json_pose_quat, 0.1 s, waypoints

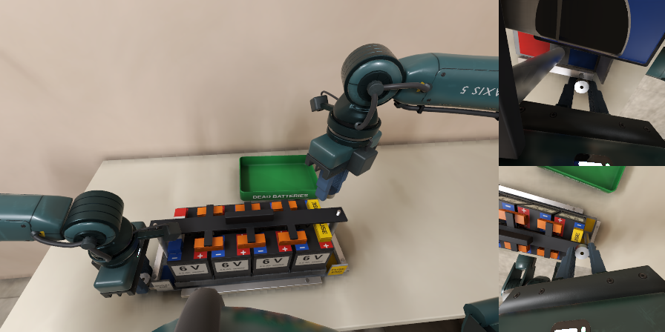R 361 -208 176, 0 0 -100, 38 -92 0, 25. L 326 162 18, 0 0 -100, -100 9 0, 25. Base. Head -10 42. Camera 111 -15 486, 73 -13 -67, -17 -98 0
{"right": {"position": [0.361, -0.208, 0.176], "rotation": [0.001, -0.981, -0.196, -0.002], "gripper": 0.025}, "left": {"position": [0.326, 0.162, 0.018], "rotation": [0.001, -0.676, 0.737, 0.001], "gripper": 0.025}, "base": [0.000, 0.000, 0.000], "head": [-0.175, 0.733]}

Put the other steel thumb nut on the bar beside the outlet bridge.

{"right": {"position": [0.342, -0.226, 0.187], "rotation": [-0.001, -0.977, -0.213, 0.004], "gripper": 0.000}, "left": {"rotation": [0.000, -0.675, 0.738, 0.001], "gripper": 0.000}}
